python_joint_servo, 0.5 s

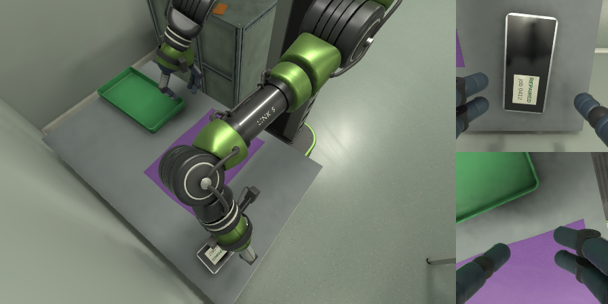R joints -25 -10 115 -26 -74 -139, 432 -109 117, 0 0 -100, -96 28 0, 37, tips 0 -28 145, 12 27 147, -12 27 147. L joints -6 33 54 -40 -88 -88, 659 231 90, -1 0 -100, 9 100 0, 74, tips 0 46 146, 12 -45 146, -12 -45 146. Torso joints 724. Base. Camera 730 287 619, -39 -30 -87, -62 78 0
right.servo_j([-0.435, -0.178, 2.007, -0.454, -1.295, -2.420])
right.gripper.move(0.037)
right.move_thumb(0.000, -0.028, 0.145)
right.move_index(0.012, 0.027, 0.147)
right.move_middle(-0.012, 0.027, 0.147)
left.servo_j([-0.103, 0.571, 0.948, -0.694, -1.543, -1.528])
left.gripper.move(0.074)
left.move_thumb(0.000, 0.046, 0.146)
left.move_index(0.012, -0.045, 0.146)
left.move_middle(-0.012, -0.045, 0.146)
torso.move(0.724)
base.move(0.000, 0.000, 0.000)

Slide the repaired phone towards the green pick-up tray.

right.servo_j([-0.432, -0.176, 2.021, -0.451, -1.309, -2.430])
right.gripper.move(0.038)
right.move_index(0.012, 0.027, 0.146)
right.move_middle(-0.012, 0.027, 0.146)
left.servo_j([-0.103, 0.566, 0.974, -0.693, -1.558, -1.542])
left.move_thumb(0.000, 0.047, 0.146)
torso.move(0.705)
